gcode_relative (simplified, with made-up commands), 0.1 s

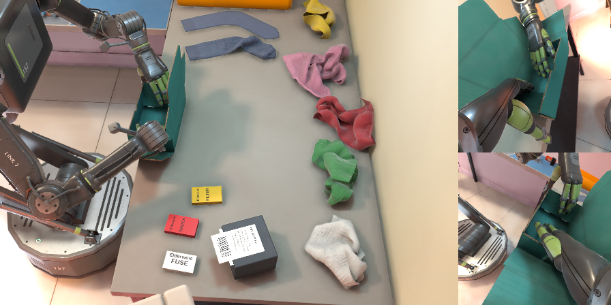R 401 -117 763, -25 -7 -96, 3 100 -8, 29, tips 55 104 74, 27 143 96, 4 153 102, -18 145 97, -39 123 85. L 393 96 805, 4 -4 -100, -64 77 -5, 96, tips 15 12 123, 21 -106 124, 4 -106 126, -13 -109 121, -28 -105 102. Base. Camera 698 -933 1853, -3 61 -79, 100 6 0

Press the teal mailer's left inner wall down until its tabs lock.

T1 G91 G1 X0.0 Y0.0 Z0.0 A0.0 B0.0 C0.0 S26.6
T2 G91 G1 X0.9 Y0.9 Z0.2 A-0.1 B-0.3 C-1.7 S85.1
T2 M100 (thumb) 0.0 -11.0 1.0
T2 M100 (index) 0.0 15.0 1.0
T2 M100 (middle) 0.0 11.0 0.0
T2 M100 (ring) 1.0 -1.6 -1.0
T2 M100 (little) 0.0 8.0 4.0
